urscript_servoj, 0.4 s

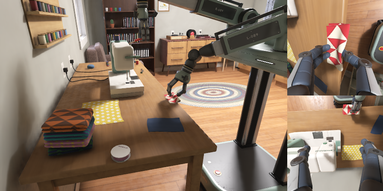R joints 5 106 176 0 -106 -95, 622 -223 338, 0 0 -100, 0 100 0, 126, tips 0 -75 146, 12 74 147, -12 74 147. L joints -39 66 23 -22 -46 49, 477 -90 26, 45 -2 -89, -89 4 -46, 24, tips 0 21 146, 12 -20 147, -12 -20 147. Torso joints 671. Camera 835 818 432, -18 -90 -39, -98 21 -2
servoj([0.0921, 1.8458, 0.176, -0.0005, -1.8448, -1.6625]) # right
rq_move(0) # right
set_thumb([0.000, -0.075, 0.146]) # right
set_index([0.012, 0.074, 0.147]) # right
set_middle([-0.012, 0.074, 0.147]) # right
servoj([-0.6798, 1.1593, 0.023, -0.3855, -0.8081, 0.8531]) # left
rq_move(206) # left
set_thumb([0.000, 0.021, 0.146]) # left
set_index([0.012, -0.020, 0.147]) # left
set_middle([-0.012, -0.020, 0.147]) # left
set_torso([0.671])

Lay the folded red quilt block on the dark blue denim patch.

servoj([-0.6850, 1.1511, 0.021, -0.3905, -0.8026, 0.8628]) # left
rq_move(236) # left
set_thumb([0.000, 0.013, 0.146]) # left
set_index([0.012, -0.012, 0.147]) # left
set_middle([-0.012, -0.012, 0.147]) # left
